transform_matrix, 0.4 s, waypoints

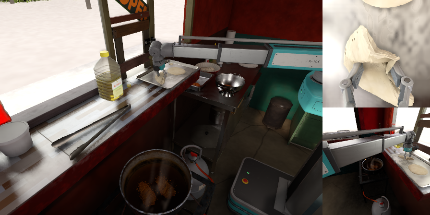R 870 304 1138, 1 -31 -95, -100 -1 -1, 44. Camera 271 1164 1628, 47 -67 -57, -82 -57 0
matrix: 0.005 -1.000 0.011 0.870 -0.950 -0.008 -0.312 0.304 0.312 -0.009 -0.950 1.138; gripper: 0.044

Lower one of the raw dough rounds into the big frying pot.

matrix: 0.004 -1.000 0.015 0.878 -0.971 -0.007 -0.241 0.302 0.241 -0.013 -0.971 1.134; gripper: 0.061
